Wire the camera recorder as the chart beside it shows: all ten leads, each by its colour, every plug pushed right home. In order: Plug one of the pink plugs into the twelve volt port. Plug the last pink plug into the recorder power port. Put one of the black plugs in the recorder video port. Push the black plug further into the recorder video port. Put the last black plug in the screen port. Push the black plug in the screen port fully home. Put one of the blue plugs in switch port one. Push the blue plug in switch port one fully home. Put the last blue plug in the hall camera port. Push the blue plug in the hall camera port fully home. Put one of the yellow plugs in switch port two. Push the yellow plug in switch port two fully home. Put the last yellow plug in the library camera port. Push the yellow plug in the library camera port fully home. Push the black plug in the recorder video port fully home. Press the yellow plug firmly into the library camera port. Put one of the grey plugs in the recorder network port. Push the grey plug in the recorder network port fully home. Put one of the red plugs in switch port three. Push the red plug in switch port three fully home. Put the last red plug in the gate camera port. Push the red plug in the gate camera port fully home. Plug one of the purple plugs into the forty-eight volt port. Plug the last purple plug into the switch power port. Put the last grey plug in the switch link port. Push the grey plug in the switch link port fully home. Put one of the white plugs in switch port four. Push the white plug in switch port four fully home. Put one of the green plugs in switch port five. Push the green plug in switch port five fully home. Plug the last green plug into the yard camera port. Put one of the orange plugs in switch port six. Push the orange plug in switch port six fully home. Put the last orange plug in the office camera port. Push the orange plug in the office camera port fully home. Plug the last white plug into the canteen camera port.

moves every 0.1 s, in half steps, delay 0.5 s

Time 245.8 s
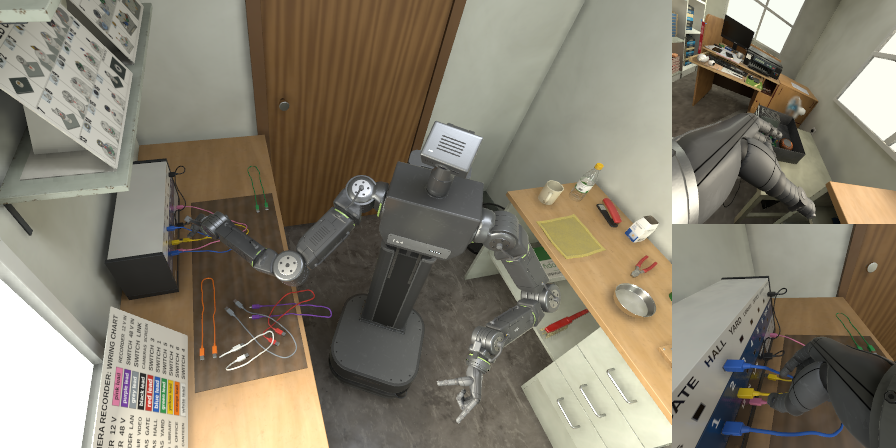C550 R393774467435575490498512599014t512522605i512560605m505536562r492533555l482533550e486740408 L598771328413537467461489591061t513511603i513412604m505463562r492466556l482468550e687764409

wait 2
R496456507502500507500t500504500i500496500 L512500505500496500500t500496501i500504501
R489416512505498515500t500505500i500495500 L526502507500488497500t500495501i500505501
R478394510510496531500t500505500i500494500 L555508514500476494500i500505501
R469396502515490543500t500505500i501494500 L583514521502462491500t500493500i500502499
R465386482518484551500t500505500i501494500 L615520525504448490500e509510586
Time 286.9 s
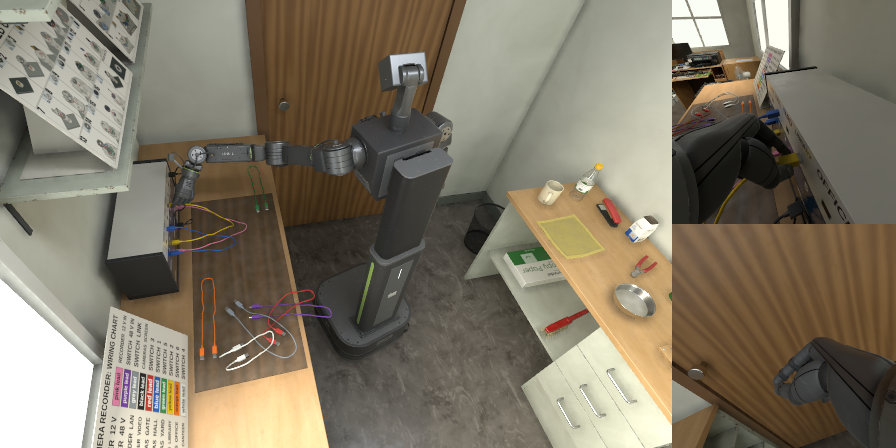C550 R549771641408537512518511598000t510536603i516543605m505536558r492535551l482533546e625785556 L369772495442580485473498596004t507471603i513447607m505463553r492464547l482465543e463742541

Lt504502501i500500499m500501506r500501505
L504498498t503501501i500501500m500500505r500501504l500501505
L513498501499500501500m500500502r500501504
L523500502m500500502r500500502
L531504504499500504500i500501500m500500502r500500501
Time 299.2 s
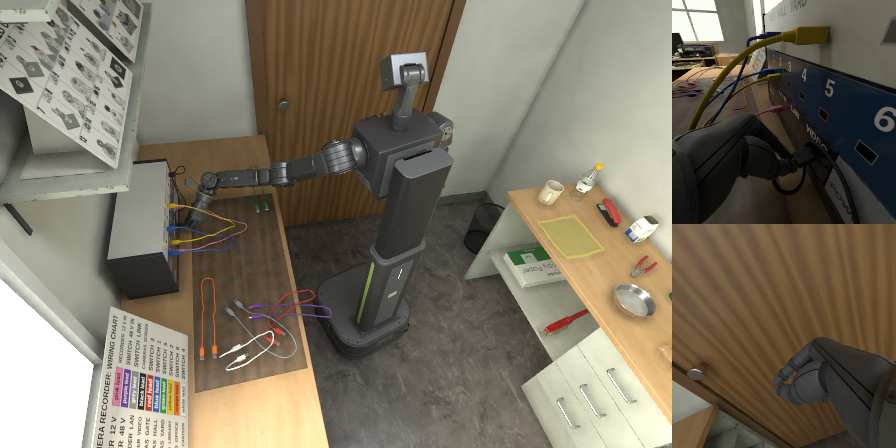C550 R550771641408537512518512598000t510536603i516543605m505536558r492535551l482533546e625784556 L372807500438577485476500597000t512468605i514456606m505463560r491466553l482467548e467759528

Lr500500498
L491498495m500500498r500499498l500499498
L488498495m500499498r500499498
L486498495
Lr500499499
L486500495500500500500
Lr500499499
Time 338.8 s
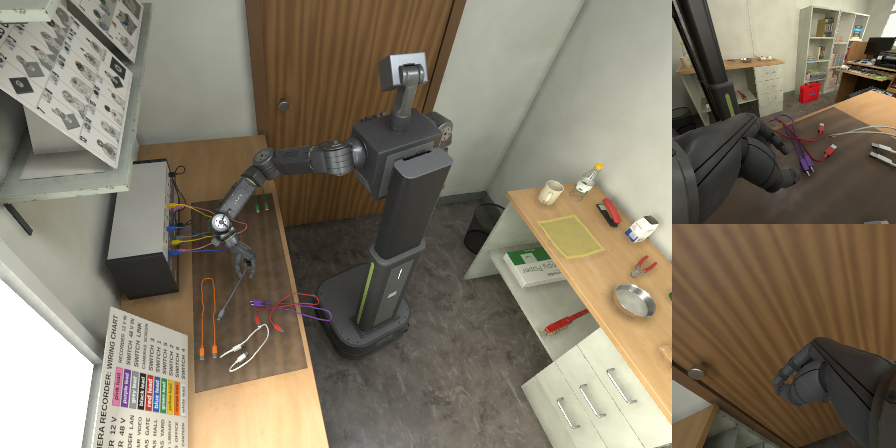C550 R549771641408537512518511598000t510536603i517543605m505536558r492535551l482533546e625784556 L445796433503576435400500495012t513478604i513443606m505464562r492466555l482467550e454746522

Rt501502499 L509530490
L506518497
hold
Ri500498499
hold
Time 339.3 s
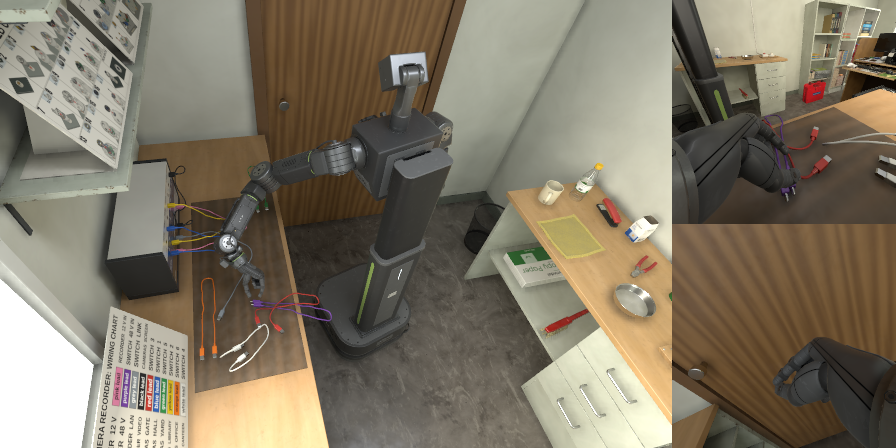C550 R549771641408537512518511598000t510536603i517543605m505536558r492535551l482533546e625784556 L452805421505577436400500493012t513478604i513443606m505464562r492466555l482467550e455751513

Ri500498499
hold
hold
L502502489500496500500t500502500i500497500
L503506476501492499500
L505512456501484499500i500498500
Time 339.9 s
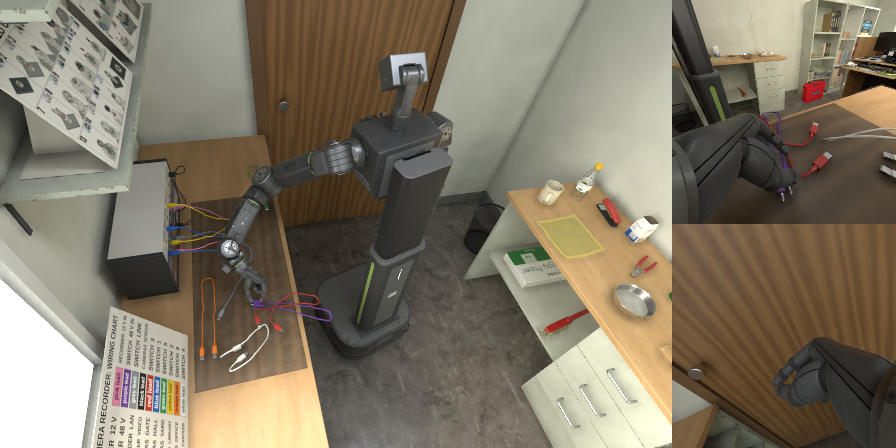C550 R549771641408537512518511598000t510536603i517543605m505536558r492535551l482533546e625784556 L453808420505577436400500493012t513478604i513443606m505464562r492466555l482467550e456753512

L504518442503478497500
Rt501503499 L507524439504476498500
L506526443504480498500
L505528459503486500500
Ri500497499 L506528473
L505524486
L505518491
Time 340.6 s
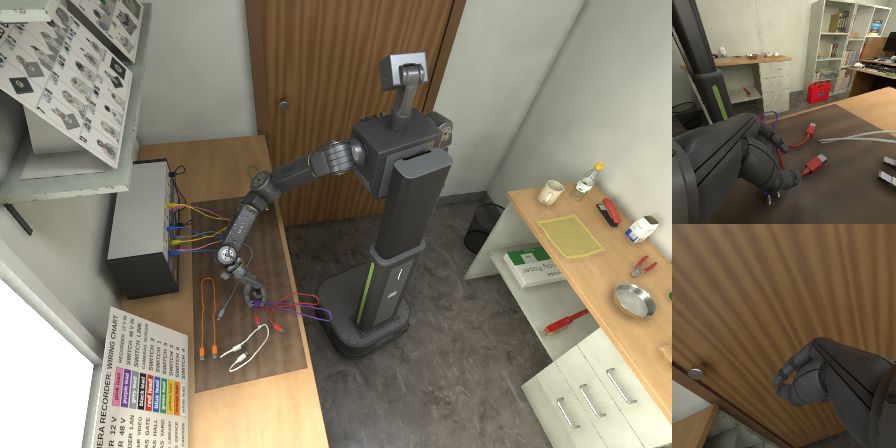C550 R549771641408537512518511598000t510536603i517543605m505536558r492535551l482533546e625784556 L454810415510577437401501486015t513480604i513441606m505464562r492466555l482467550e456754503

Rt502503500 L504510496
hold
hold
Lt500497500i500503500
Lt500495500i500506500
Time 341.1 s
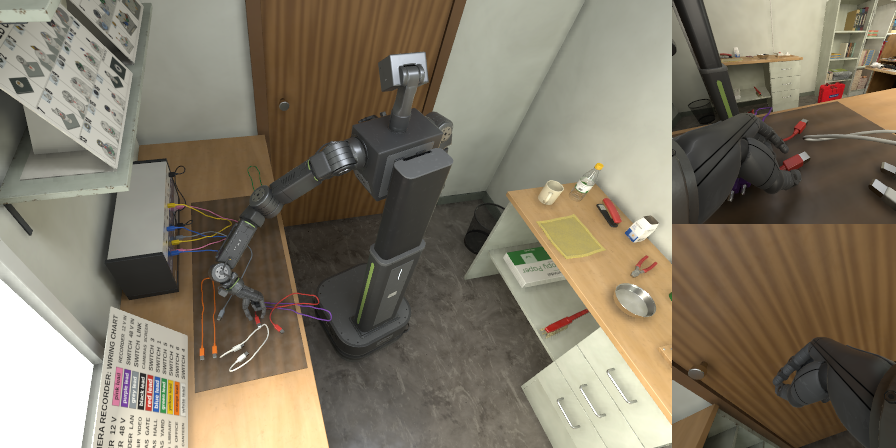C550 R549771641408537512518511598000t510536603i517542605m505536558r492535551l482533546e625784556 L454816407517578439403503476015t513480604i513441606m505464562r492466555l482467550e458755488

L501500499
Lt500496500i500506500
Lt500496500i501506500
Li501506500
Li501505500
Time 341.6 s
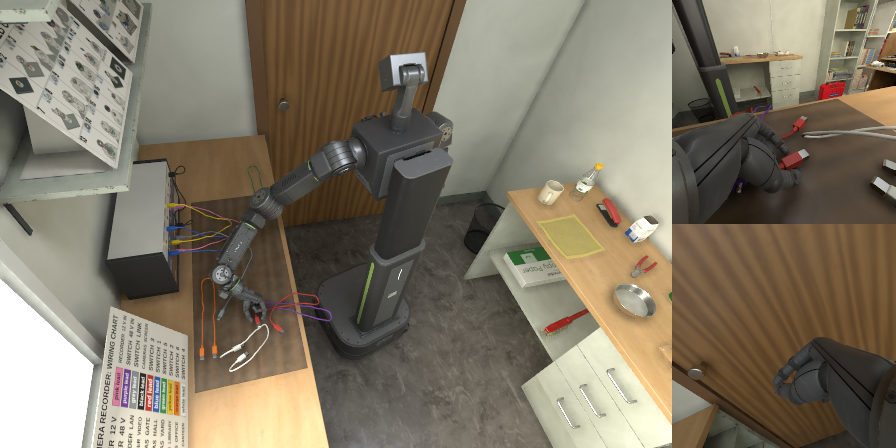C550 R549771641408537512518511598000t510536603i517543605m505536558r492535551l482533546e625784556 L455817406517578439403502476013t513479604i513442606m505464562r492466555l482467550e458756487

Lt500496499i500505498l500500499
Lt500491497i501509496m500500498r500500498l500500498
Lt501488496i502512495m500500497
Lt501492497i501507497r500500497l501500498
Lm500500497l501500498
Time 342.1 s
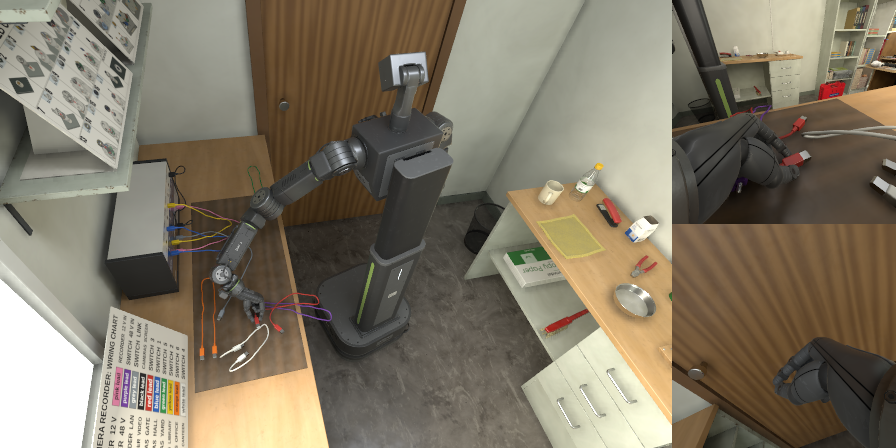C550 R549771641408537512518511598000t510536603i517543605m505536558r492535551l482533546e625784556 L455817406517578440403502476005t513474605i514450606m505464562r492466555l482467550e458756486

Lr500500498
Lm500500497r500500498l500500498
hold
Lt501493498m500500497r500500498l500500498
hold
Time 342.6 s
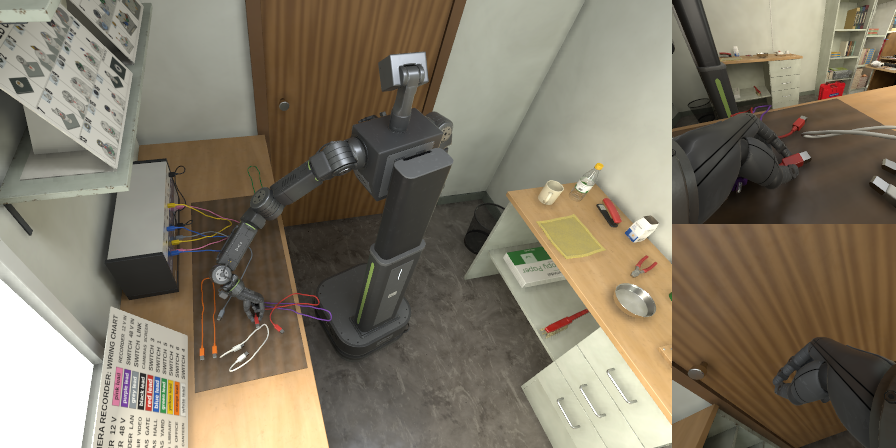C550 R549771641408537512518511598000t510536603i517543605m505536558r492535551l482533546e625784556 L455817406517578439403502476004t513473604i513451605m505464559r492466553l483467548e458756486

L503496500500502500500t501488497i502512496r500499498l500499498
L503488500500508500500t502484495i503516494m500499498
Ri500498499 L503474500499518501500
Rt501502499 L504458501499528501500t501490497i501510496r499499499l500499499e485490567
L496438504499538501500t501489497i501512496e482482583
Rt501502499 L486422509500546500500t502486495i502514494e481476590
L472406513500550500500t502484494i503517493r500499499e481468590
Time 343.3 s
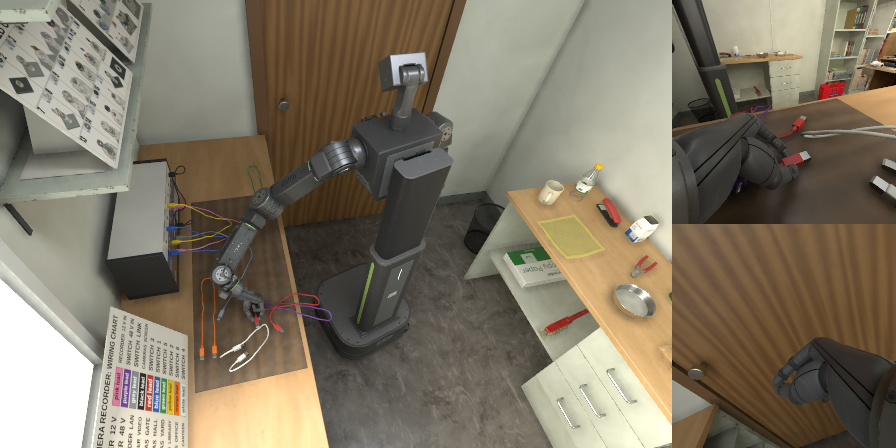C550 R549771640408537512518511598000t510536603i517543605m505536558r492535551l482533546e625784556 L455817406516578439403502477003t513473604i513451605m506463555r492466549l482466544e458756487

L461396516497550500500t503481493i504519492e481460587
Ri500497499 L453390519497550500500t503479492i504521491
L447388523497550500500t503477490i505523489
L442392531499550501500
L440402546499548501500
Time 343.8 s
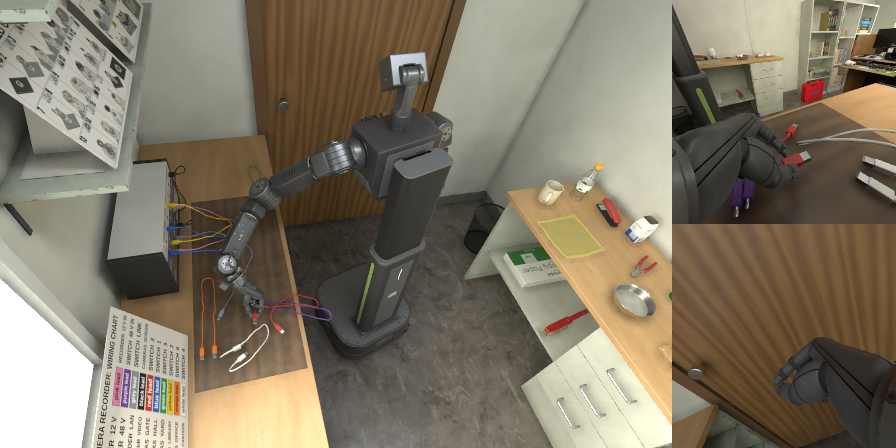C550 R549771641408537512518511598000t510536603i517543605m505536558r492535551l482533546e625784556 L453807407502578438400501499003t513473604i513451605m506462553r491465548l482465543e455752503

L435418566499546501500
L431434589499544501500e519460595
L428448607499544501500e529462602
L425454616499542501500
L426458621500542500500
